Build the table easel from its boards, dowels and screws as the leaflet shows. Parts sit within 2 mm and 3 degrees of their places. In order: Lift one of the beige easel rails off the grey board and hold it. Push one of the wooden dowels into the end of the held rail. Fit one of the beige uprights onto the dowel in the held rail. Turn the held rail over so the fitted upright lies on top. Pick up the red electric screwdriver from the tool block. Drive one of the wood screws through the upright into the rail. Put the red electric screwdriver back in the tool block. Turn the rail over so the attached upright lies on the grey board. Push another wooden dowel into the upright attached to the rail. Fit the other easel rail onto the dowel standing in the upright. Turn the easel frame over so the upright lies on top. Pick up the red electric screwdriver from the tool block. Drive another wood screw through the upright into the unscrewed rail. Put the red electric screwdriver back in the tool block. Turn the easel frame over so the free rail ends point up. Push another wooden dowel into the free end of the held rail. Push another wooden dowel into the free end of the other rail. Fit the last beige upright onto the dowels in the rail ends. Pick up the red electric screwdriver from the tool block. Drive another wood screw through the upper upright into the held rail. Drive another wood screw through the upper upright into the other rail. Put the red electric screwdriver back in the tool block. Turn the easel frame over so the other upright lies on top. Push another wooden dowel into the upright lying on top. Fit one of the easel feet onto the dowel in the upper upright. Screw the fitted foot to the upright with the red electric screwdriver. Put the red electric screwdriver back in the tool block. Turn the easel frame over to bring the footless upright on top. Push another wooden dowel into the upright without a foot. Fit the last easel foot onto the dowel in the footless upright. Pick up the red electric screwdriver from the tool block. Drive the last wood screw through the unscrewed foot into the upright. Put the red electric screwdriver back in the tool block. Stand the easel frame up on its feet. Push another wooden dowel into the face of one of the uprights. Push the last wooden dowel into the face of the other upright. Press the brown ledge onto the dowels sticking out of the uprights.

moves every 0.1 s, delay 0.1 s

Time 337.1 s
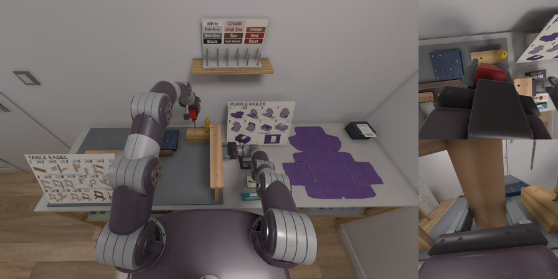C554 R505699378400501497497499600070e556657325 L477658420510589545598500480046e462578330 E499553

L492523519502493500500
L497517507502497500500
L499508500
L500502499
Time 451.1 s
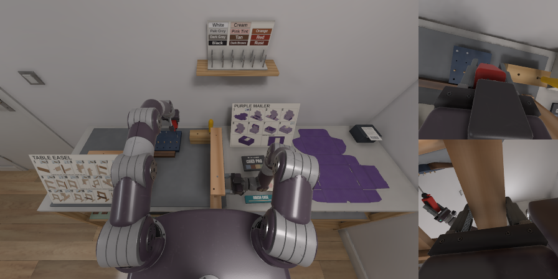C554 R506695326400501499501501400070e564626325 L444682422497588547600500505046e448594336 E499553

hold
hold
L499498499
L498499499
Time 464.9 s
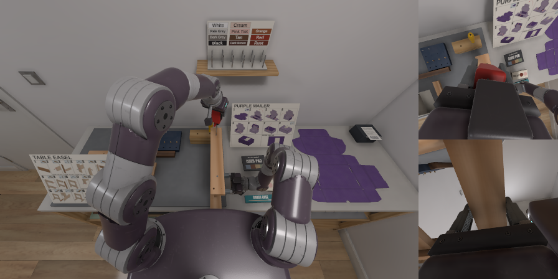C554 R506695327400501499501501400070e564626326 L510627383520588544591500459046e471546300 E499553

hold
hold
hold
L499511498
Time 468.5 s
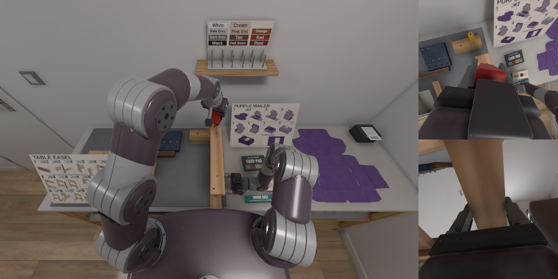C554 R506695327400501500500501400070e564626326 L510628383520588544592500460046e471547301 E499553

hold
hold
hold
hold
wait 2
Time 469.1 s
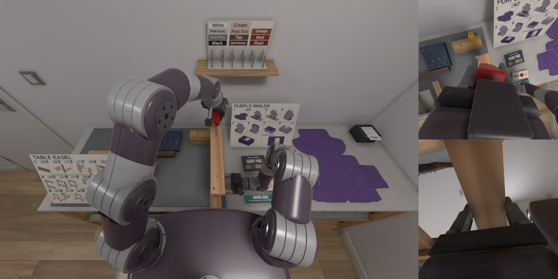C554 R506695327400501500500501400070e564626326 L510628383520588544592500460046e471547301 E499553

hold
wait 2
L499505498
L499498500
L496483504
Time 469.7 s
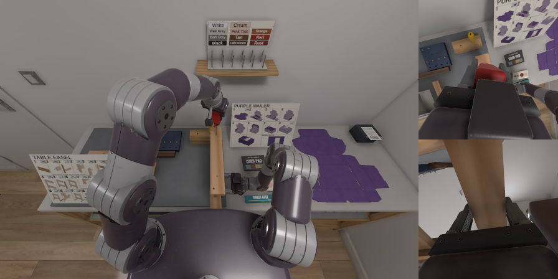C554 R506695327400501499501501400070e564626325 L510628383520588544591500459046e471547301 E499553

L491470509499498500500
L481475523501494500500
L471491536501491500500
L468505542501490500500
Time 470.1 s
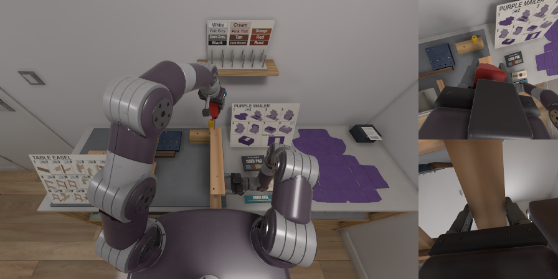C554 R506695327400501499501501400070e564626325 L504619390517589543593499464046e469549305 E499553

L468513542501490500500
L471523536501490500500
L475533531501490500500
L480541525501490501500
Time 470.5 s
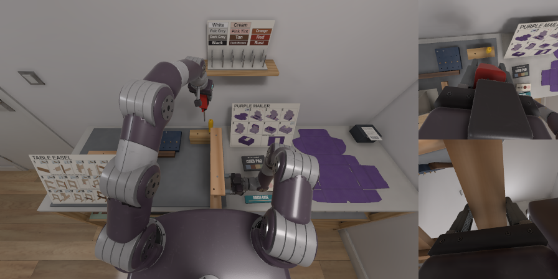C554 R506695326400501499501501400070e564626325 L491628408511589545598499478046e467560317 E499553

L483545520501490501500
L485547517501490500500
L486548517501490500500
L486547516501491500500
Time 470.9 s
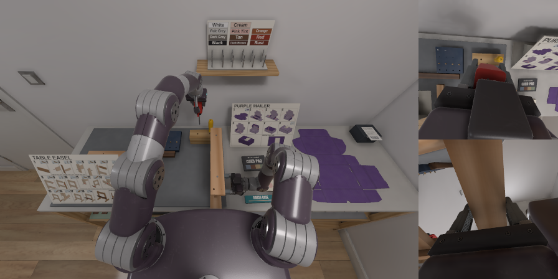C554 R506695326400501499501501400070e564626325 L484649417503589546600500493046e467575327 E499553

L488544513501492500500
L493534507501495500500
L498520502
L499511498
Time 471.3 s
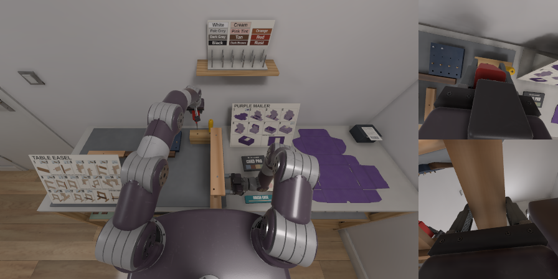C554 R506695326400501499501501400070e564626324 L480666422498588547600500503046e467587332 E499553

L500504498
L500501498
hold
hold
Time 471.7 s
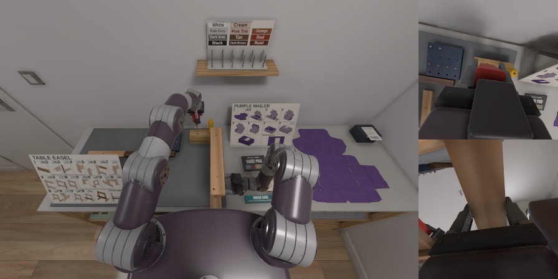C554 R506695326400501499501501400070e564626325 L480669422498588547600500503046e467588333 E499553

hold
hold
hold
hold
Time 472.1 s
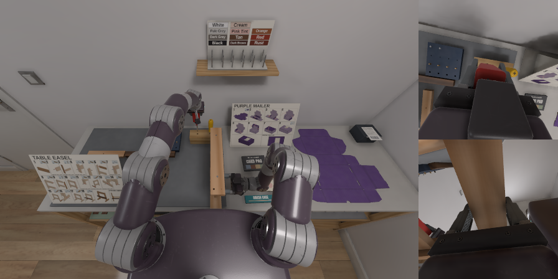C554 R506695326400501499501501400070e564626325 L480669422498588547600500503046e467588333 E499553

hold
hold
hold
L499501498
L499504497
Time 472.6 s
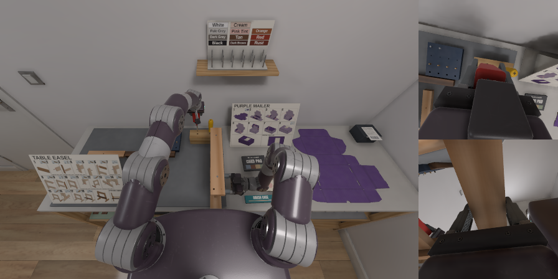C554 R506695326400501499501501400070e564626325 L480669422498588547600500503046e467589333 E499553

L498507497501500499500
L498508498
L499508498
L499508498
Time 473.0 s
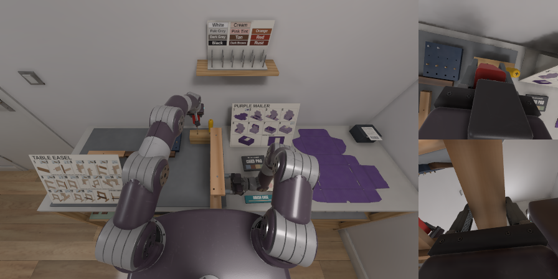C554 R506695326400501499501501400070e564626325 L479673422499588548600500503046e467590333 E499553

L499511498
L499516498
L500521499
L500523499
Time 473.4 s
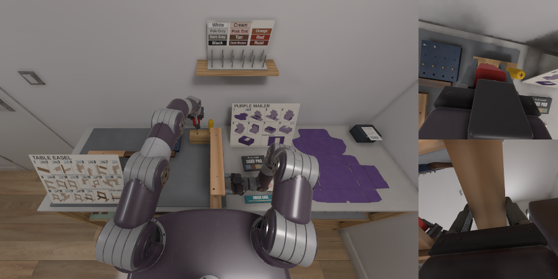C554 R506695326400501499501501400070e564626325 L479680422499588548600500503046e467596334 E499553

L500521498
L500515498
L500507498
L500502498
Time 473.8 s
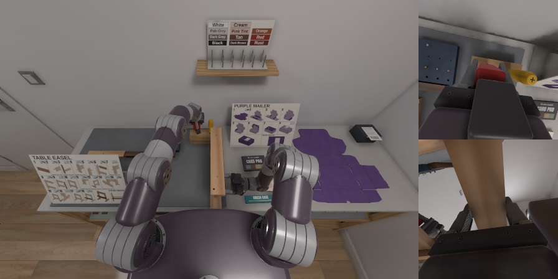C554 R506695326400501499501501400070e564626325 L479688422499588548600500503046e467602335 E499553

L500501498
hold
hold
hold
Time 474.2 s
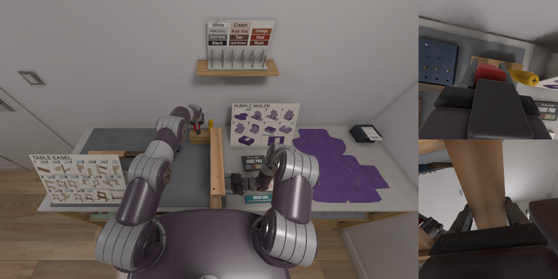C554 R506695326400501499501501400070e564626325 L479689422499588548600500503046e467602335 E499553

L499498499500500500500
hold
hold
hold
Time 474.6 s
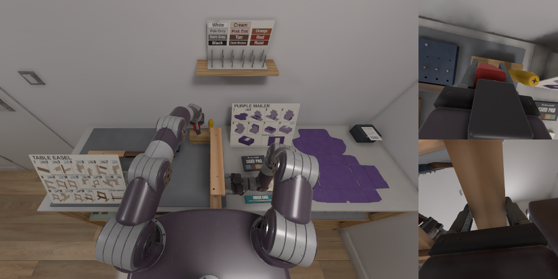C554 R506695326400501499501501400070e564626325 L479689422499588548600500503046e467602335 E499553

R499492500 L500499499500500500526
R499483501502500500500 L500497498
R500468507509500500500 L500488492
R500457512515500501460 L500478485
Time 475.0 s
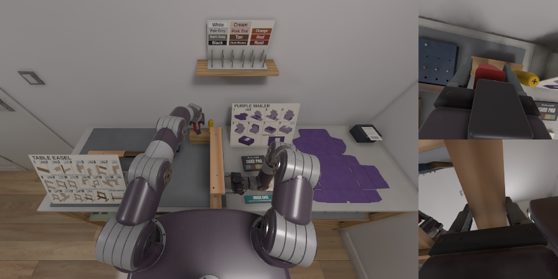C554 R506690327400501499501503400072e564618325 L479688421499588547600500503072e467599334 E499553

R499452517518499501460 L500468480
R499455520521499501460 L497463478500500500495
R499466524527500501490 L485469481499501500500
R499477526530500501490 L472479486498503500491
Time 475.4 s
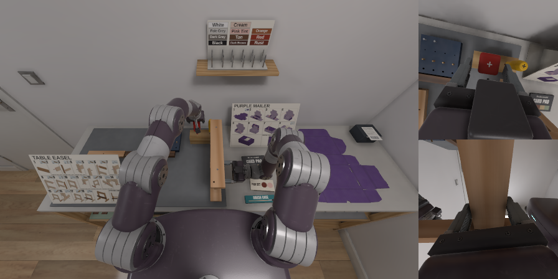C554 R505671335400502499501531405075e561602325 L478674414499588548600500503067e466581329 E499553

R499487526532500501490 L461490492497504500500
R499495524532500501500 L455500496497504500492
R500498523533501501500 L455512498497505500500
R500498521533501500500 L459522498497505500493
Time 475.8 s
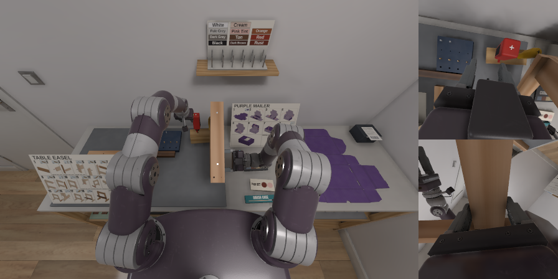C554 R505667347400500499501570428074e560602326 L461672411502589545600500496051e455578329 E499553

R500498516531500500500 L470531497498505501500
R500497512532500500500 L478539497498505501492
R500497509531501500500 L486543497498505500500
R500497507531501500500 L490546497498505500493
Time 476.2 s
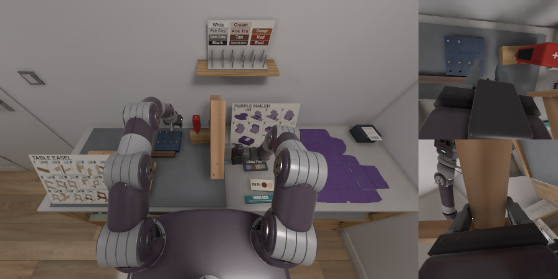C554 R505667354400501500501595468074e559604326 L449687410505591541599500489036e448591333 E499553

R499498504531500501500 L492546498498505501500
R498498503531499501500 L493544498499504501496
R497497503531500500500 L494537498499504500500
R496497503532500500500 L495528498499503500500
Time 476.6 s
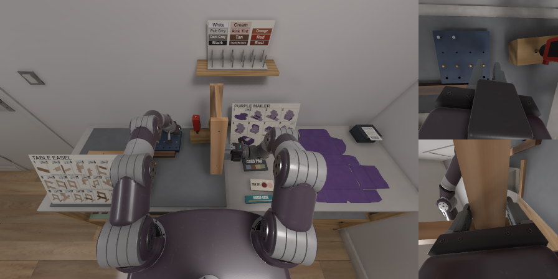C554 R505667357400500500500599514073e558606325 L446708410507593537598499482025e445609336 E499553

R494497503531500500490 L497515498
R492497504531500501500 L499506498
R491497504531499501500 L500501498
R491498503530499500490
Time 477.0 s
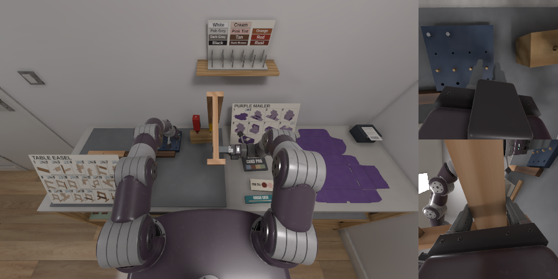C554 R502667359400500500500581559070e555608325 L445714410508593536598499480025e444614336 E499553

R491498501527500500500 L500499499500501500500
R490498498525500501500
R491502495525500501500
R493510490523500501500
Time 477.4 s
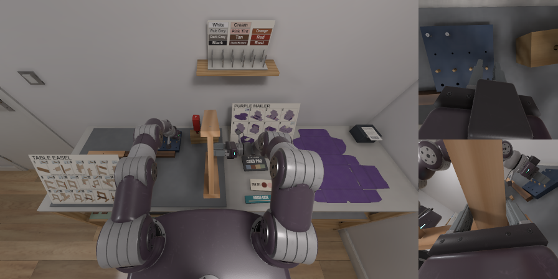C554 R498668360400501499499543590070e552609323 L445714410508593536598499479025e444614336 E499553

R495525487521500501500
R497538486517500500500
R498545485511501500500
R498544486508501500500
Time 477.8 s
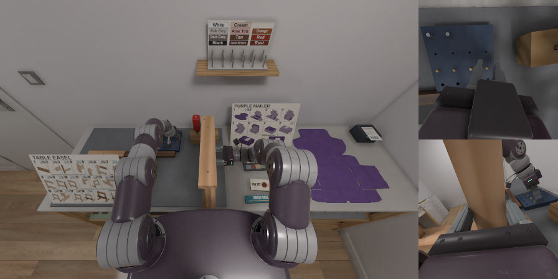C554 R496681355400500498498506600070e551624322 L445714410508593536598499479025e444614336 E499553

R499530491503501500500
R500515496498501500500
R500507497
R500503498
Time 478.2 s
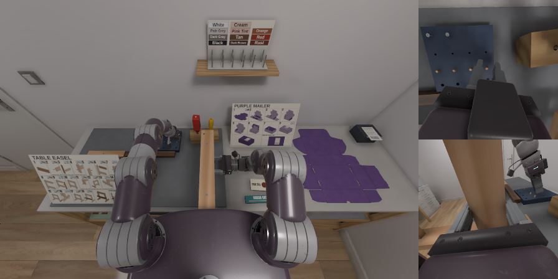C554 R495694352400500499499498600070e551633321 L445714410508593536598499479025e444614336 E499553

R500500499
R500499499
hold
hold
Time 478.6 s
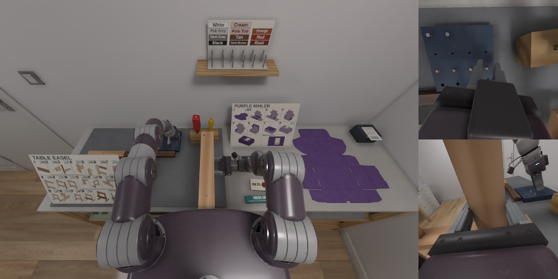C554 R495696352400501499499498600070e551634320 L445714410508593536598499479025e444614336 E499553

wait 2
R500499499
R500500499
hold
R500499498
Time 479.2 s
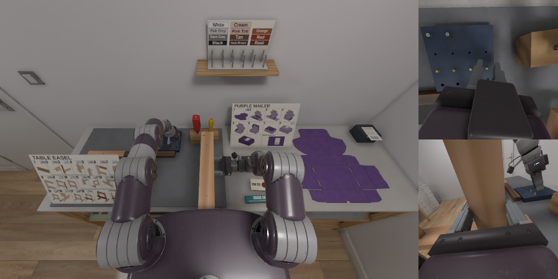C554 R495696352400501499499498600070e551635320 L445714410508593536598499479025e444614336 E499553

R500500498
R500500499
R500499499
R500500498
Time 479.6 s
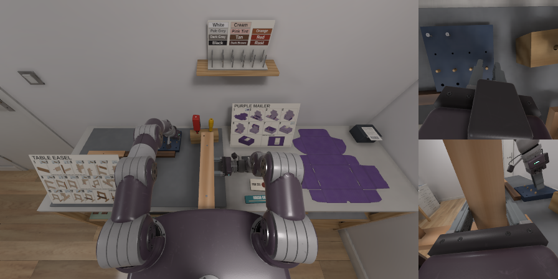C554 R495697352400501499499498600070e551636320 L445714410508593536598499479025e444614336 E499553

R500500498
R500500499
R500500499
R500500499
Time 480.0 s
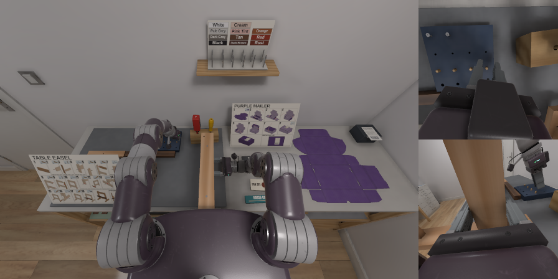C554 R495698352400501499499498600070e551637320 L445714410508593536598499479025e444614336 E499553

R500501498
R500501498
R500501498
R500500499
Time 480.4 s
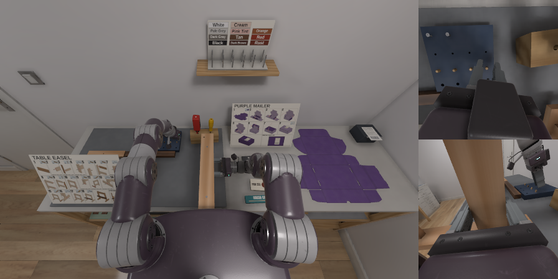C554 R495700352400501499499498600070e551639320 L445714410508593536598499479025e444614336 E499553

R500500499
R500501499
R500501499
R500500498
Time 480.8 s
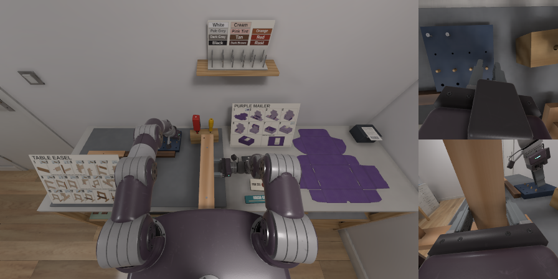C554 R495701352400501499499497600070e551640320 L445714410508593536598499479025e444614336 E499553

R500501498
R500501499496500501500
R500500499
R500501498
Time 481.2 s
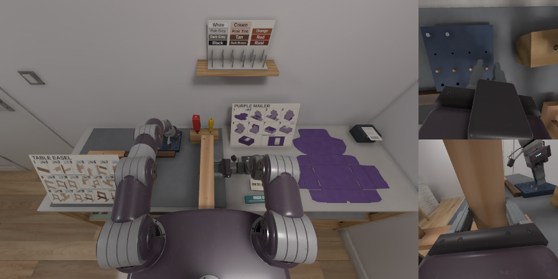C554 R495703352400500499499498600070e551642320 L445714410508593536598499479025e444614336 E499553

R500501498
R500499499
hold
hold
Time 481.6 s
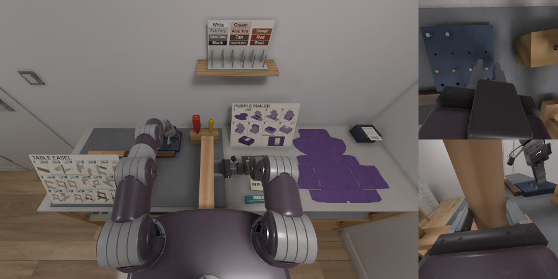C554 R495704352400500499499498600070e551643319 L445714410508593536598499479025e444614336 E499553

hold
hold
hold
R501497498
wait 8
L500503498
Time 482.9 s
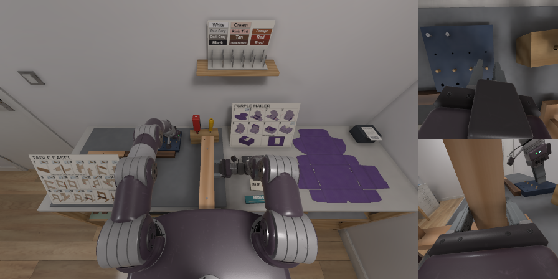C554 R495704352400500499499498600070e551643319 L445714410508593536598499479025e444614336 E499553

L500508498501500501500
L500510498
L500510498
L500508498
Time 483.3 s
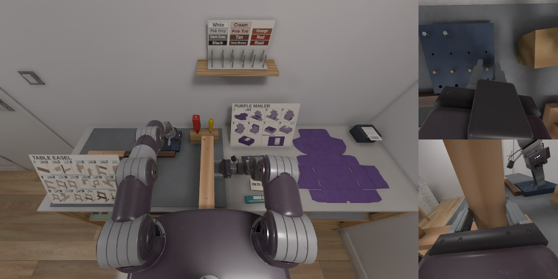C554 R495704352400500499499498600070e551643319 L445718410508593537598500479025e444619336 E499553

L500504498
L500501499
hold
hold
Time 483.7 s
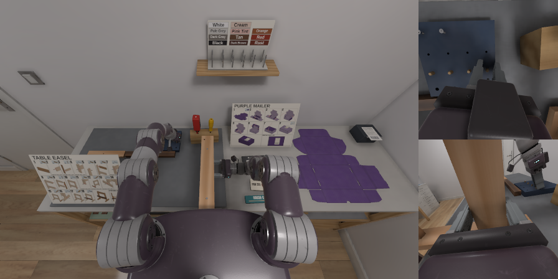C554 R495704352400500499499498600070e551643319 L445720410508593537598500479025e444620336 E499553

L500499498500500500475
L500499498
hold
hold
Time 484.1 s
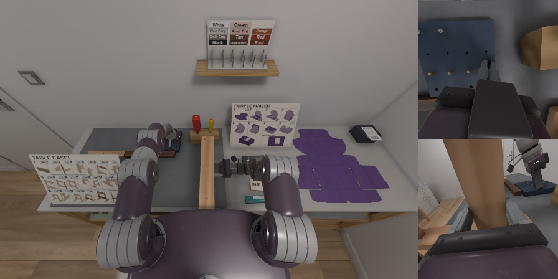C554 R495704352400500499499498600070e551643319 L445721410508593537598500479006e444621336 E499553

hold
hold
L500492499
L500484498
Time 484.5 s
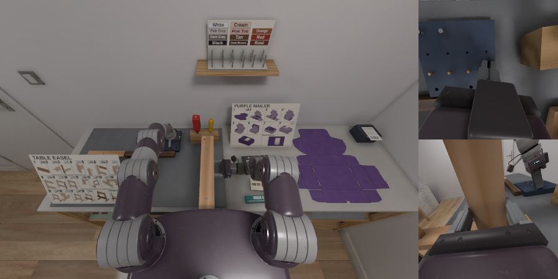C554 R495704352400500499499498600070e551643319 L445720410508593537598500479006e444619336 E499553

L500471496
L500462492
L500455484500501500500
L500454474499502500500
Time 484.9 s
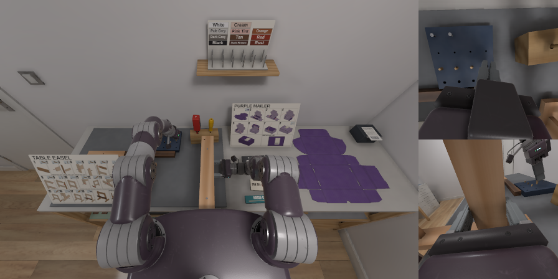C554 R495704352400500499499498600070e551643319 L445707408508592538598501479006e444601334 E499553

L500455470499503500500
L502455469499503500500
L509456470499502500500
L516458472499502500500
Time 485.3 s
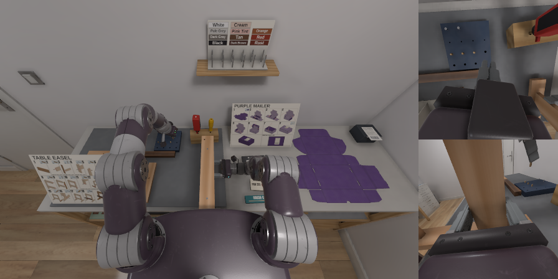C554 R495704352400500499499498600070e551643320 L445687396508592538597501476006e445578326 E499553

L525462474499503499500
L532464475499503499500
L538468478499503500500
L542471480
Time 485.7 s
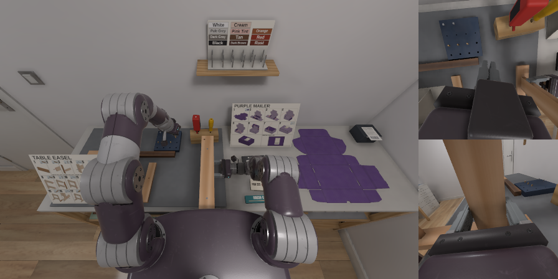C554 R495704352400500499499498600070e551643320 L457671386510592537596501472006e452563317 E499553

L544472482499502500500
L544473482499503499500
L543473482500503499500
L543472482500503500500
